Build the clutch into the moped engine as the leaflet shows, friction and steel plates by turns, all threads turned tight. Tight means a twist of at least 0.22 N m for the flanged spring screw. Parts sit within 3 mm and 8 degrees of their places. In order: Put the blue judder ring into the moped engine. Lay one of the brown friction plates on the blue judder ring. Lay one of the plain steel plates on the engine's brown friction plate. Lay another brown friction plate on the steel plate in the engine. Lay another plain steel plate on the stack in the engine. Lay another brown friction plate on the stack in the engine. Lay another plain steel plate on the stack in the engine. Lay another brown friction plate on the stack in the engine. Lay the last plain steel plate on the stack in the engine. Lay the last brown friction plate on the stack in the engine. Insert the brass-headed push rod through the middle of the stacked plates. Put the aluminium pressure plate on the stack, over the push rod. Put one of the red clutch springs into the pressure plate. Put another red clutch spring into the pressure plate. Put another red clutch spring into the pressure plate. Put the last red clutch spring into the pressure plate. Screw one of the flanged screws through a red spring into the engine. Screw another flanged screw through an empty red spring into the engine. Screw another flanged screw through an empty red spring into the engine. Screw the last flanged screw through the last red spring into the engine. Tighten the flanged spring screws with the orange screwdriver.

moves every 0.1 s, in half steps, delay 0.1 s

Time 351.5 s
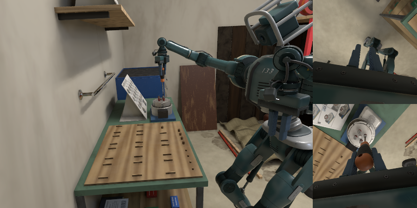C518 R512561603499600500562500579033e581538599 L587571380500600500456500590021e645547345

R499510503500516500500
R499510503502518499500
R498510504502518499500
R498510504502516499500
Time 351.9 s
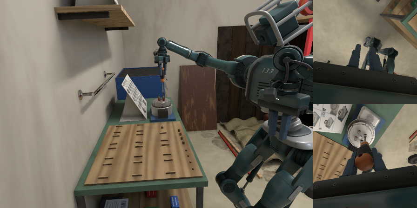C518 R512561603499600500572501570033e581538599 L587571380500600500456500590021e645547345

R498510504502516499500
R499510503502516499500
R499510503500518500500
R499510503500518500500
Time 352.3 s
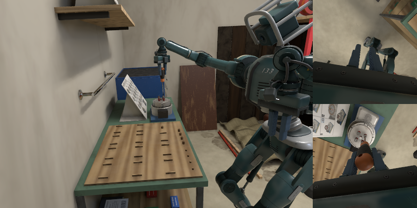C518 R512561603499600500579500561033e581538599 L587571380500600500456500590021e645547345

R498510504500516500500
R498510504502516499500
R498510504502516499500
R498510504502516499500
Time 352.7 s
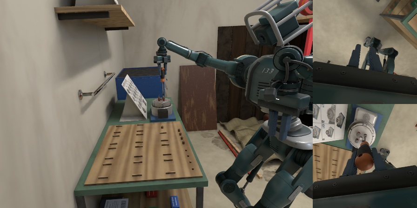C518 R512561603499600500586500551033e581538599 L587571380500600500456500590021e645547345

R498510504500518500500
R499510503500518500500
R499510503500516500500
R498510504502516499500
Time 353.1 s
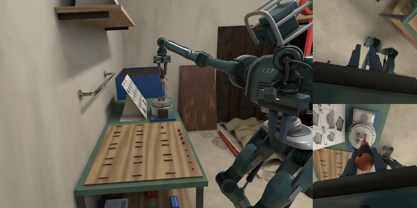C518 R512561603499600500591501541033e581538599 L587571380500600500456500590021e645547345

R498508504502516499500
R498510504502518499500
R499508503500518500500
R499508503500516500500
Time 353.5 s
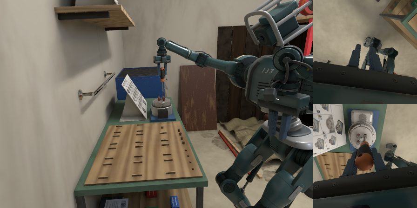C518 R512561603500600500596500528033e581538598 L587571380500600500456500590021e645547345

R499508503502516499500
R499510503502516499500
R499510503502518499500
R500510504500518500500
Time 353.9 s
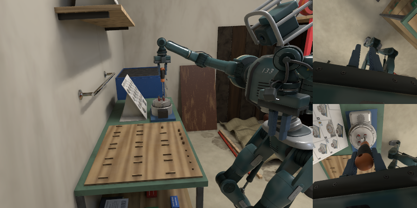C518 R512561603500600501598500519033e581539599 L587571380500600500456500590021e645547345

R499510506500516500500
R498510504502516499500
R498510504502518499500
R498502501500498500500
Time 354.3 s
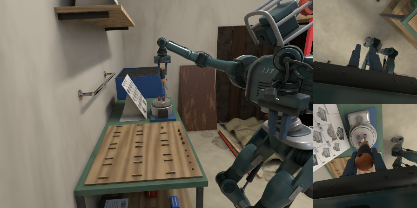C518 R513561604500600501600500508034e581539599 L587571380500600500456500590021e645547345

hold
hold
hold
R500500500498500501500
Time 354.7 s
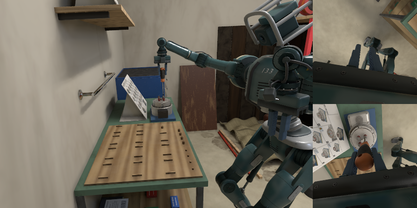C518 R513561604500600501600500510034e580539599 L587571380500600500456500590021e645547345

hold
R499502498e507490503
Re507482503
Re507482503
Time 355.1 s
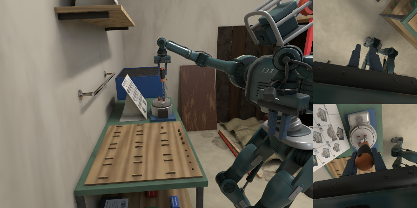C518 R513561604500600501600500510034e581538599 L587571380500600500456500590021e645547345

Re508482502
Re508480502
Re506482501
R498504497e507480500
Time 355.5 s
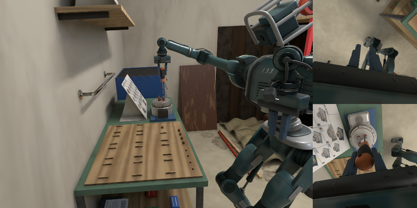C518 R513561604500600501600500509034e583534599 L587571380500600500456500590021e645547345

Re509478499
Re509476499
hold
R498500501496496500500
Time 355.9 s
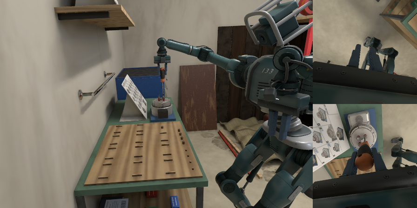C518 R513560604500600502600500509034e584529599 L587571380500600500456500590021e645547345

R497496499e501492497
R497490495498516501500e500488496
R495484491500544500500
R492488491500572500500
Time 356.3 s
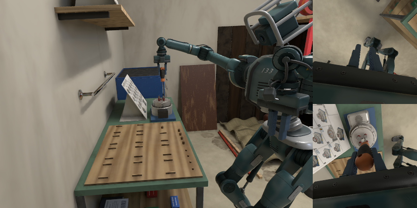C518 R512559603500600500600500502034e584527598 L587571380500600500456500590021e645547345

R492496491500592500500
R491500489500600500500e493492493
R490500487499602498500e491490489
R490498487499602498500e488492488
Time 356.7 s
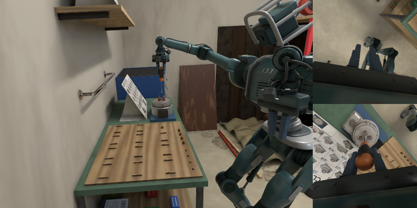C518 R510558601500600501580500439034e582526596 L587571380500600500456500590021e645547345

R492500491502596499500e489494490
R494500494502568499500e496496493
R497498495500536500500
R498500497500522500500
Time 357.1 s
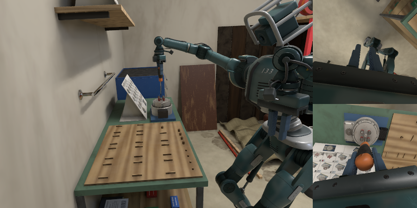C518 R509558599501600501533500405034e580524594 L587571380500600500456500590021e645547345

R499500498500518500500
R499500498500518500500
R498500497500518500500
R498500497500518500500e499484494
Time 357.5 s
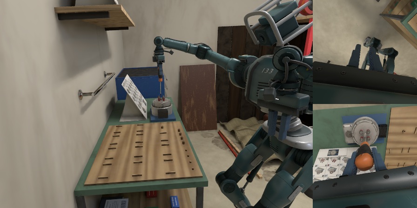C518 R508558599501600500517500402034e580524594 L587571380500600500456500590021e645547345

R496502493499516498500e501462483
R496500498499516498500e501446471
R498496504500512500500e501456476
R500496504500506500500
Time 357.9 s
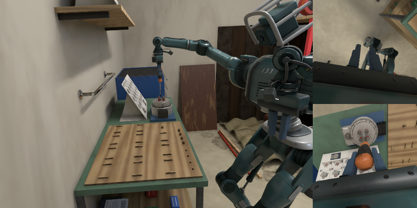C518 R507558598502600500507500400034e580517590 L587571380500600500456500590021e645547345

R501500502500502500500
hold
hold
R499498498500458500500e496518509
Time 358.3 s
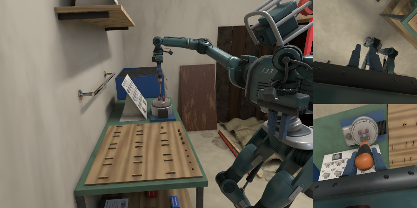C518 R508558599502600500505500400034e580515589 L587571380500600500456500590021e645547345

R495498496501416502500e494538518
R496500498499400503500
R498500497499400503500
R496498493501400502500
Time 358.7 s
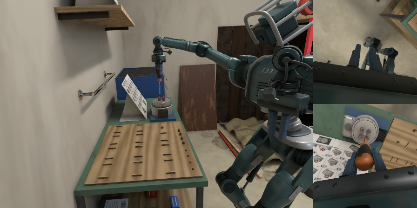C518 R507558598500600500566500425034e580521592 L587571380500600500456500590021e645547345

R496498493501400502500
R496500493500400500500
R497500495500400500500
R497500495501400502500
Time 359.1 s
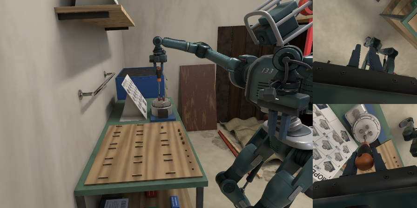C518 R506558596500600501599501489034e579522592 L587571380500600500456500590021e645547345

R497500495499398503500
R497500495498398501500e499500498
R497500495501398502500
R497500495501400502500
